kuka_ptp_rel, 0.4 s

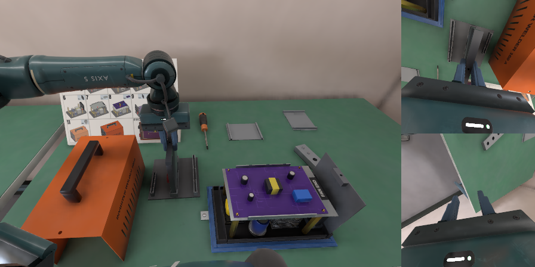R joints 112 106 -78 134 -84 96 -74, 306 -412 1070, 41 -1 -91, 89 22 40, 43. L joints 98 51 -97 111 -86 87 -99, 427 211 941, 0 0 -100, -36 93 0, 14. Torso joints 361. Base. Head 17 41. Camera 110 25 1297, 72 23 -66, 30 -95 0

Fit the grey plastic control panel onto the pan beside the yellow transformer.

R: PTP_REL {A1 0.02, A2 0.07, A3 0.02, A4 0.02, A5 0.02, A6 0.00, A7 -0.04}
L: PTP_REL {A1 0.98, A2 -0.02, A3 0.63, A4 -0.06, A5 1.04, A6 1.11, A7 -0.03}
L: GRIP(0.5)
